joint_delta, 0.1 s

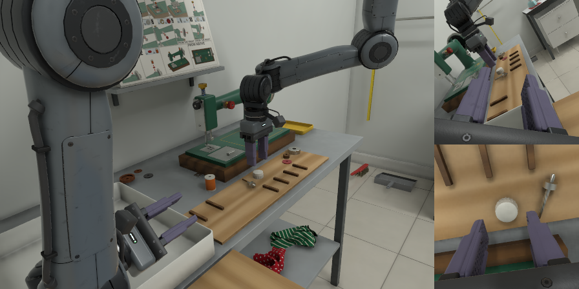R joints -1 14 -38 92 -56 -78 95, 276 -64 71, 0 0 -100, -1 100 0, 46. L joints 2 51 -84 49 61 93 -156, 154 328 145, 1 -100 0, -72 -1 -69, 38. Torso joints 611. Base. Camera -226 606 449, 66 -66 -36, -73 -68 -7

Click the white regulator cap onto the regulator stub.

R507503488490511508499500 B500500500
